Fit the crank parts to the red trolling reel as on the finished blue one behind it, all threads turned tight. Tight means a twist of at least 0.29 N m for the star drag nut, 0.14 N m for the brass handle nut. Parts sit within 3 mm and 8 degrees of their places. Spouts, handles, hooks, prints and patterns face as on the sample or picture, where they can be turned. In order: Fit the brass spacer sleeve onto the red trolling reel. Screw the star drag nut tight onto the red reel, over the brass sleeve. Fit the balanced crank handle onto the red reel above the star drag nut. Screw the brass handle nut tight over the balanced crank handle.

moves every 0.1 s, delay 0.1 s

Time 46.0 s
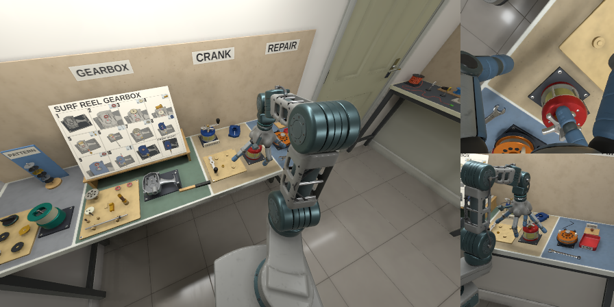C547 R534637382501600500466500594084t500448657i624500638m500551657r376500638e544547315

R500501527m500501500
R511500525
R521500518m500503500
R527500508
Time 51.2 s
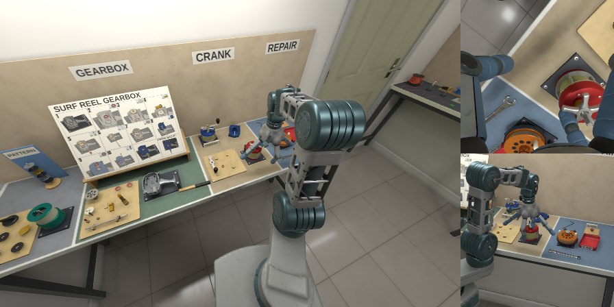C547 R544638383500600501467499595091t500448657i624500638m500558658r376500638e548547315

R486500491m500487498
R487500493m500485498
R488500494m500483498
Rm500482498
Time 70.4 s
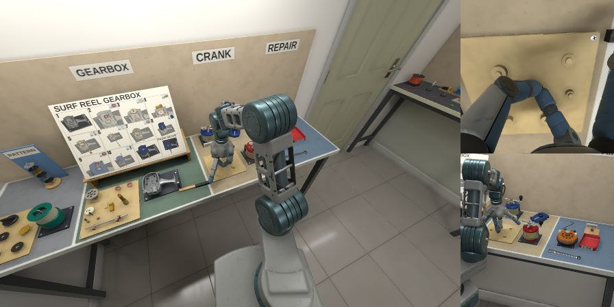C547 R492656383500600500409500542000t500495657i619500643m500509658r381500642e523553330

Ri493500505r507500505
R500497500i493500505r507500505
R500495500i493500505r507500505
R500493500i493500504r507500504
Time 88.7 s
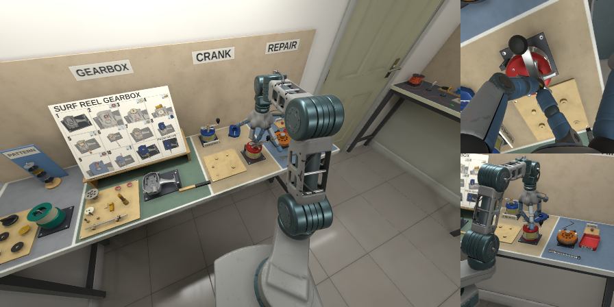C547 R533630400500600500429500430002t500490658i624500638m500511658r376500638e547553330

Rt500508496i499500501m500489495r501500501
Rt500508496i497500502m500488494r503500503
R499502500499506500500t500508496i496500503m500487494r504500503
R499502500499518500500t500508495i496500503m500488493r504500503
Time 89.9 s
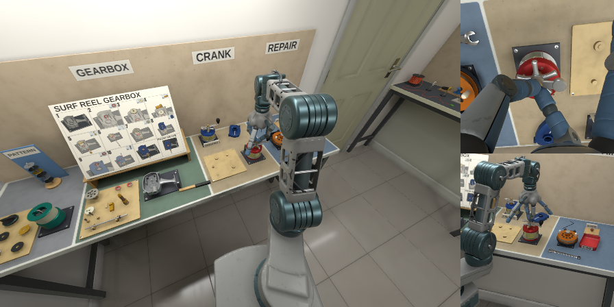C547 R533630400500600500417500556000t500493657i613500647m500508657r386500646e543551329

R500502500500556500500i497500502m500478486r504500503
R500502500500556500500t500516490i497500502m500477484r504500503
R500502500500557500500t500517490m500476484r503500502
R500502500500557500500t500518489i498500501m500475483r503500502
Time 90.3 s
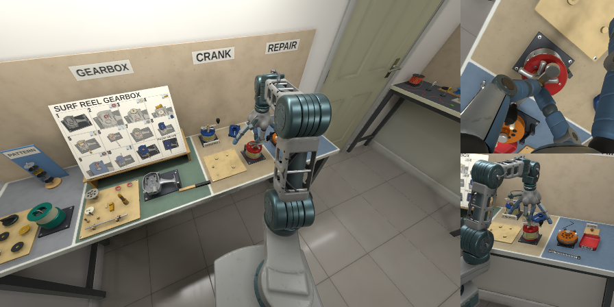C547 R533630400500600500485500599000t500493657i610500649m500508657r390500649e540551329

R500502500500557500500i498500501m500474482
R500502500499557500500t500519488i498500501m500473481r502500501e496500501
R501502500500557500500t500520487i498500501m500472479r502500501
R501502500500556500500i498500501m500471479r502500501
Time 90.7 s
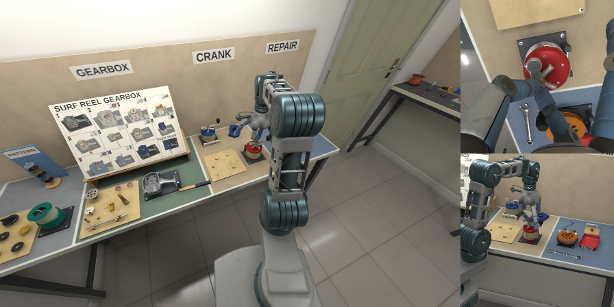C547 R533630400500600500563500578000t500493657i608500650m500508657r392500650e537551329

R501502500500557500500t500521486i498500502m500470478r502500501
R501502500500557501500t500522485i498500502m500469476r502500501
R500502500500557500500i498500502m500468475r502500502
R500502500500557500500t500523484i498500501m500467474r502500502
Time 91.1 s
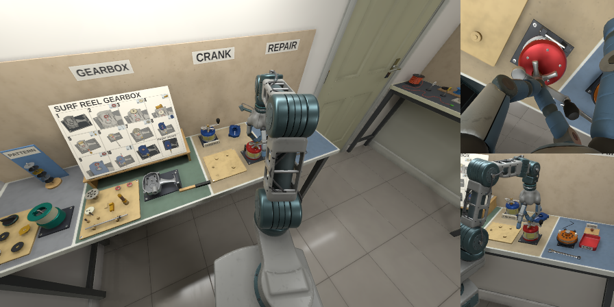C547 R533630400500600500600500507000t500493657i606500652m500508657r394500651e534551329

R500502500500557500500t500524483i500500499m500466473r503500502
R500502500500557500500i501500499m500465472r501500501
R500502500500554500500t500525482i498500501m500464471
R500502500500550500500t500526481i496500502m500464470r501500500
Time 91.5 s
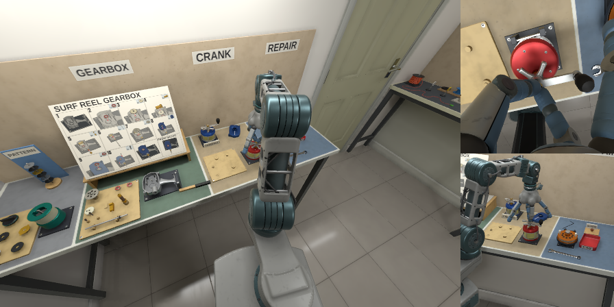C547 R533630400500600500573500431000t500493657i605500652m500508657r396500653e531551329

R500502500500542500500m500463469r499500499
R500502500499532500500t500527480i496500502m500462468
R500502500500520500500m500461466r502500501
R500502499500509500500t500528479i497500501r504500502
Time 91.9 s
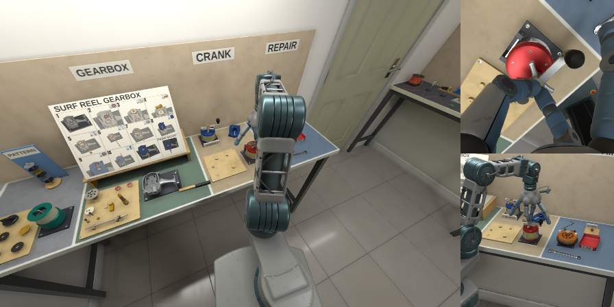C547 R533630400500600500526500403000t500493657i601500654m500508657r396500653e528552329

Ri498500501m500460465
hold
Ri499500501r503500501
Rm500461466
R500500500t500520485i506500497m500470476r495500497
R500499500500499500500t500504495i515500491m500491492r483500490
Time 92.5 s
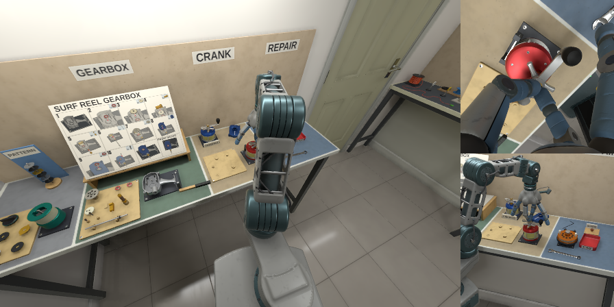C547 R533630400500600500521500402000t500493657i598500656m500507657r401500655e528552329

R500498500500495500500t500492500i520500487m500507500r481500488
R500497500500490500500t500490501i514500491m500510501
R500498500500481500500t500489502i513500490m500511502r488500490
R500500500500471500500t500495501i509500493m500506502r491500493
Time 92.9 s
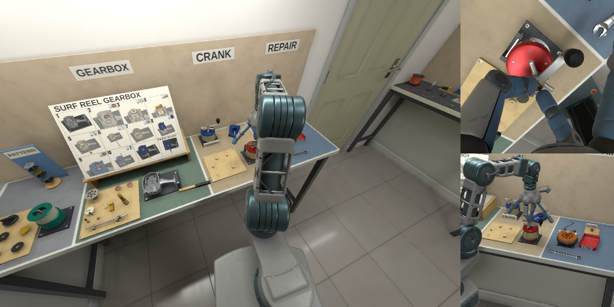C547 R533630400500600500532500405009t500486657i616500645m500513656r383500644e528552329

R500500500500458500500i507500494
R500500500500448500500t500501500
R500500500500443500500
R500500500500442500500
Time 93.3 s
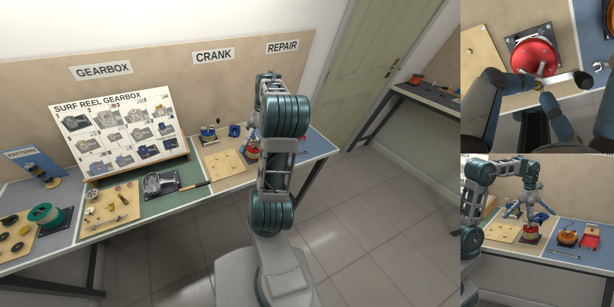C547 R533630400500600500583500443015t500483657i624500638m500517658r376500638e530551329

R500500500500442500500
R500500500500442500500
R501500500499442500500
R501500500499442500500
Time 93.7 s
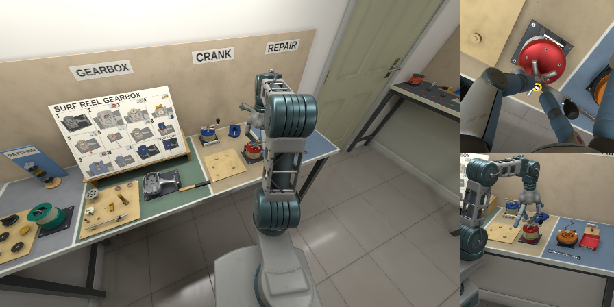C547 R533630400500600500597500525015t500483657i624500638m500517658r376500638e533551328

R500500500500442500500
R500500500500443501500
R500500499500443500500
R500500500500442500500
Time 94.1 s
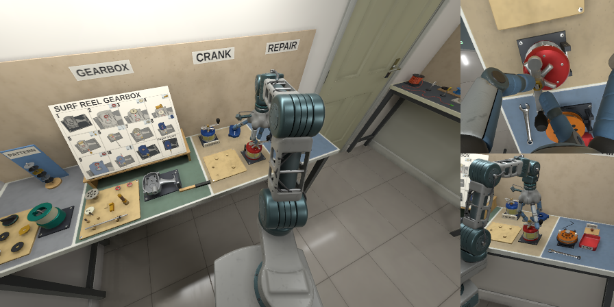C547 R534630400500600500546500589015t500483657i624500638m500517658r376500638e537551329

R500500500500442500500
R500500500500442500500
R500500500500442500500e511502502
R500500500500442500500
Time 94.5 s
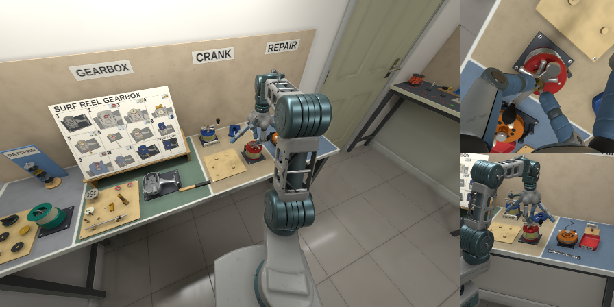C547 R533630400500600500463500593015t500483657i624500638m500517658r376500638e540551329

R501500500500443500500
R500500500500443500500
R499500500500442500500
R500500500500442500500
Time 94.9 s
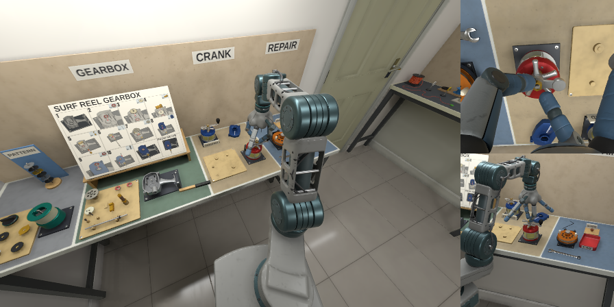C547 R533630400500600500406500534015t500483657i624500638m500517658r376500638e544552329

R500500500500442500500
R500500500500443500500
R500500500500447500500
R500501500500453500500
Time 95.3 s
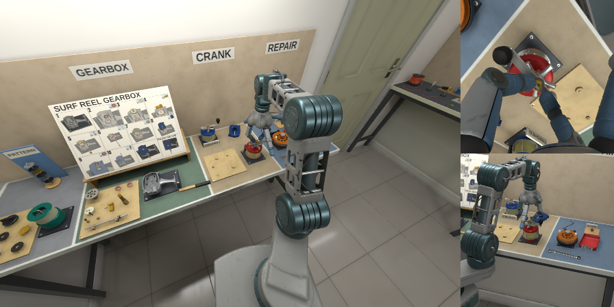C547 R533630400500600500412500452015t500483657i624500638m500517658r376500638e547552330

R500501500500463500500
R500501500501473500500
R500501500501486500500
R500500499500495500500
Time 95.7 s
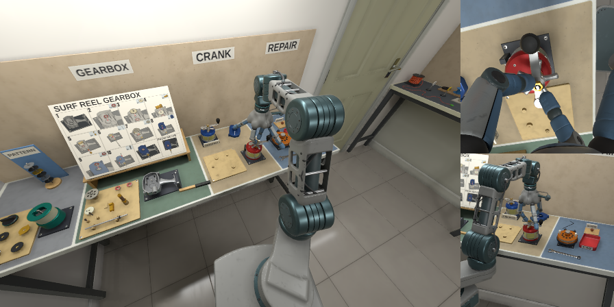C547 R533630400500600500445500416015t500483657i624500638m500517658r376500638e548553330

R500500500
hold
R500500500500501500500
hold
hold
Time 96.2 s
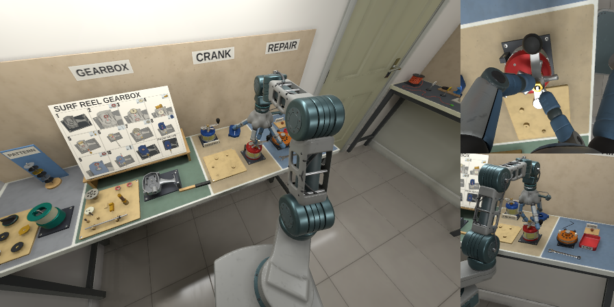C547 R533630400500600500447500415015t500483657i624500638m500517658r376500638e548553330

R500500500500513500500t500505500m500495500
R500501500500524500500
R500501500500518500500t500505500m500494500
R501501500500507500500t500505500m500494500
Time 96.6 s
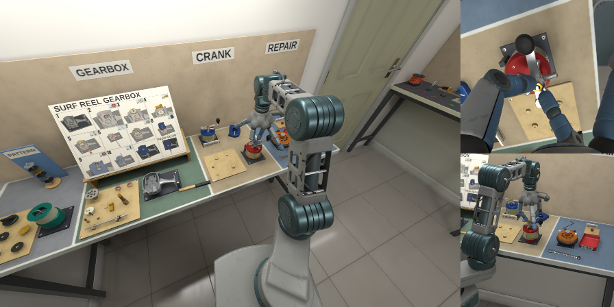C547 R533630400500600500433500426009t500487657i624500638m500514658r376500638e548553330

Rt500499500m500497500
R500501500t500504497i498500501m500492495r501500501
Rt500504497i497500502r503500502
R500501500500502500500t500507498i497500503m500491495r503500503
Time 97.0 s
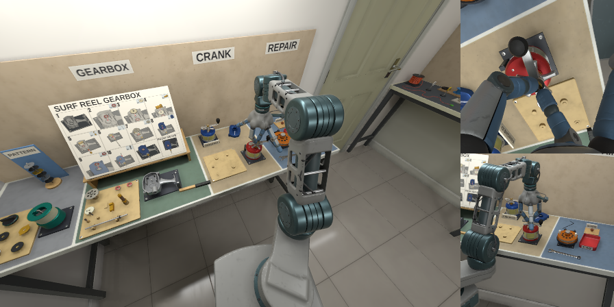C547 R533630400500600500428500430003t500489657i624500638m500511658r376500638e547553330

R500501500500511500500t500505499i496500503m500493497r503500503
R500501500500523500500t500505498i497500503m500492496r505500504
R500502500500538500500t500505497i495500504m500490495r504500503
R500502500500548500500t500506497i495500504m500489494
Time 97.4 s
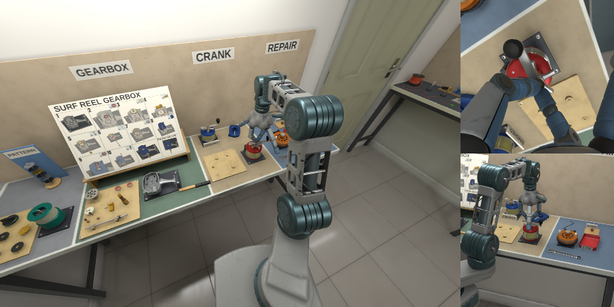C547 R533630400500600500418500443000t500493656i620500642m500508656r379500641e547553330

R500502500499552500500t500507496m500488493r504500503
R500502500499553500500i496500503m500487493r504500503
R500502500500553500500t500508496m500486492r504500503
R500502500500553500500t500509495i497500502m500485491r503500502
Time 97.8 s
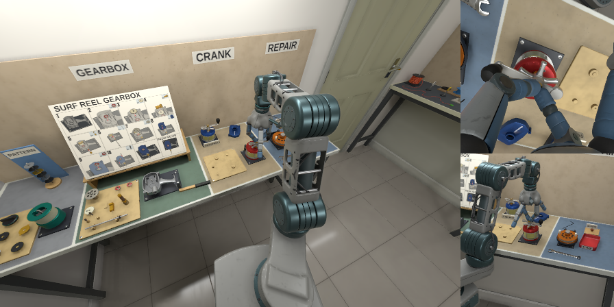C547 R533630400500600500401500512000t500493656i615500645m500507656r384500645e545552330

R500502500500553500500t500510494m500484490r503500502
R500502500499553500500t500511494i498500502m500482489
R500502500499553500500
R500502500500553500500t500512493i498500501m500480488r502500502
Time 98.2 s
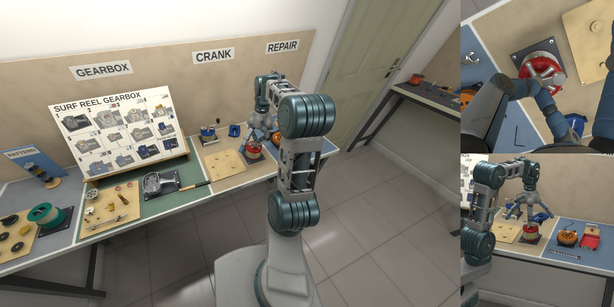C547 R533630400500600500437500578000t500493656i613500647m500507656r387500647e542551329

R500502500500549500500t500513492i501500499m500479486r502500502
R500502500500544500500
R500502500499534500500t500514491i498500501m500477484e499500501
R500502500500525500500t500515490i496500502m500476483
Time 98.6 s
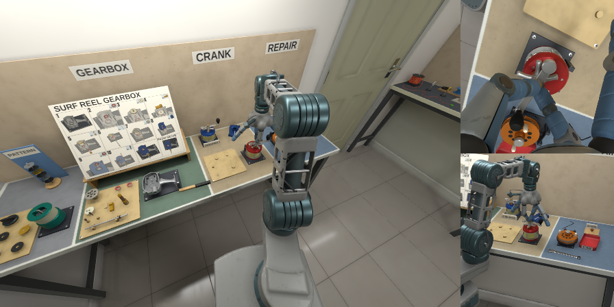C547 R533630400500600500503500600000t500492656i612500648m500507656r389500649e539551329

R500502500500514500500
Rt500517489i496500502m500474481
hold
Rt500518488i498500502m500472479
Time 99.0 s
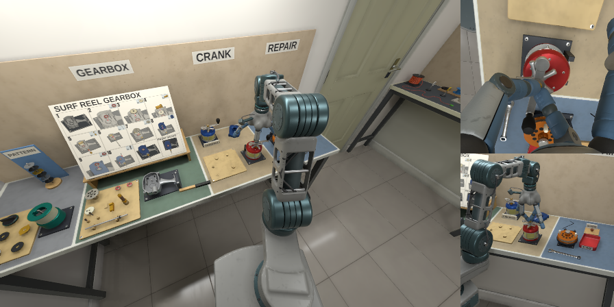C547 R533631400500600500527499596000t500492656i608500650m500507656r390500649e539551329

hold
R500501500t500516489i500500501m500474481r499500499
R500499500t500507495i507500495m500487491r494500495
R500498500500497500500t500495500i512500491m500503499r490500492
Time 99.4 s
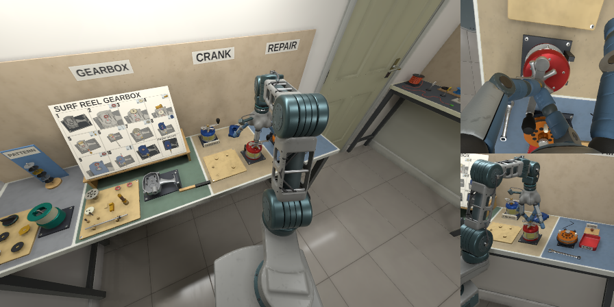C547 R533631400500600500527500596000t500492656i607500651m500507656r389500649e539551329

R500497500500493500500t500491501i512500491m500509501r488500490
R500497499500486500500t500490502i512500490m500511502r491500492
R500499500499478500500t500494502m500509502
R500501500499467500500m500504501
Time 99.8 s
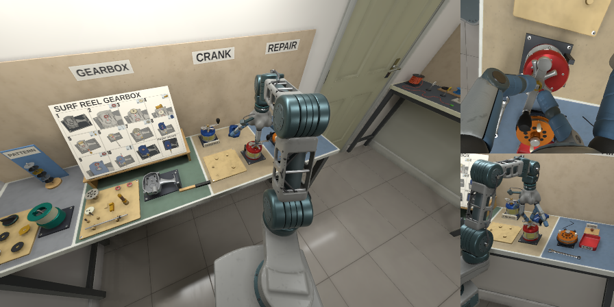C547 R533630400500600500512500599012t500483657i620500641m500515657r378500639e539551329

R500501500500456500500t500501500r499500500
R501500500500449500500t500501500
R501499500500446500500
R500500500500446500500
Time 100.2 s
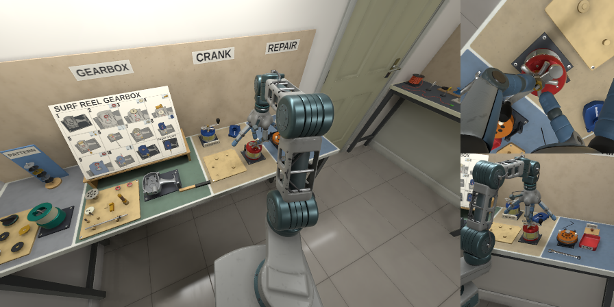C547 R533630400500600500449500586015t500484657i624500638m500517657r376500638e541551329

R500500500500446500500
R500500500500446500500
R500500500500446500500
R500500500500449500500
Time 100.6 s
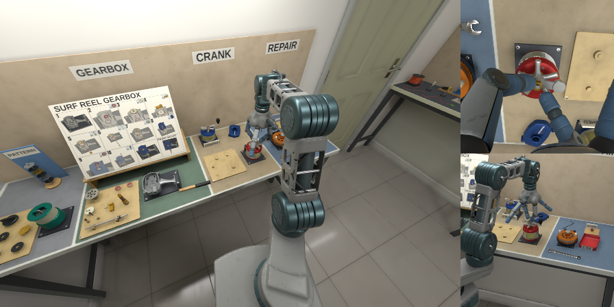C547 R533630400500600500403500523015t500484658i624500638m500517657r376500638e544552329

R500501500500453500500
R500501500500461500500
R500501500500470500500
R500501500500481500500
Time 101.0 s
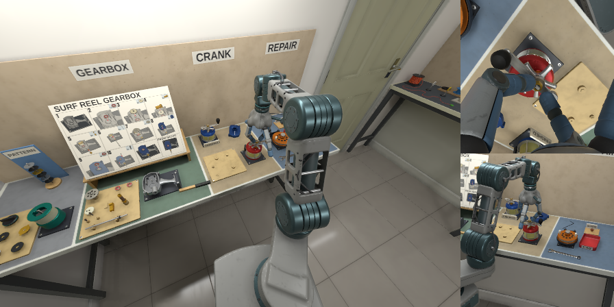C547 R533630400500600500408500461015t500484658i624500638m500517657r376500638e546552330

R500501500500492500500
hold
R500500500500500500500
hold
R500500500500502500500t500505500m500495500
R500500500500513500500
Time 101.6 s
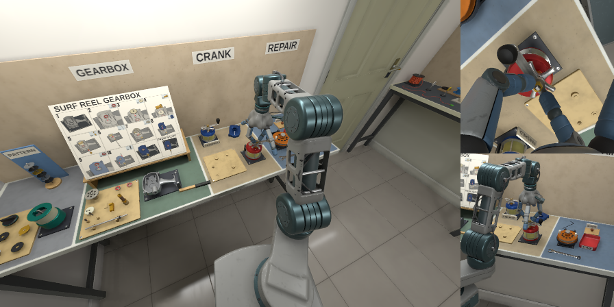C547 R533630400500600500413500450015t500484658i624500638m500517657r376500638e547553330

R500501500500522500500t500505500m500495500
R500501500500517500500t500505500m500495500
R500501500t500505500m500495500
Rt500505497m500493496
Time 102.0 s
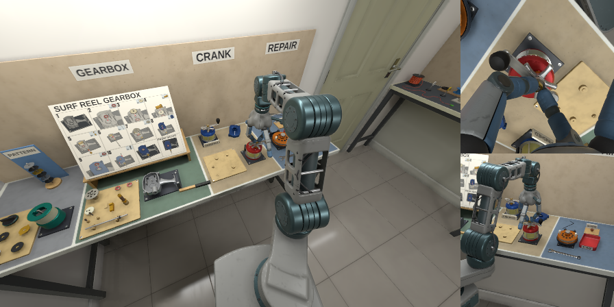C547 R533631400500600500405500470004t500489658i624500638m500512658r376500638e546552330

Rt500507496i499500501m500490495r502500501
Rt500507496i498500502m500489494r503500502
R500502500500501500500t500507497i497500503m500490495r504500503
R500502500500507500500i496500503m500489494r505500504
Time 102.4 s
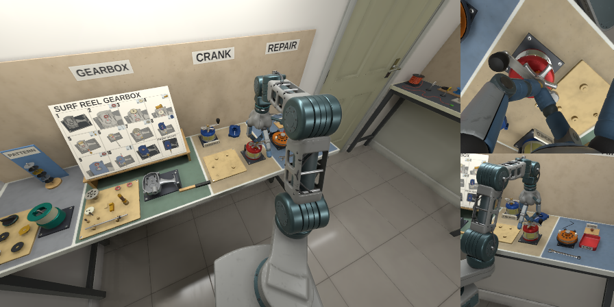C547 R533631400500600500404500471000t500493656i623500639m500508656r378500640e546552330

R500502500500515500500t500508496i495500504m500488493r503500503
R500502500500524500500t500509495i495500504m500486492r503500503
R500502500500530500500m500485492r504500503
R500502500499533500500t500510494i497500503m500484491r505500504
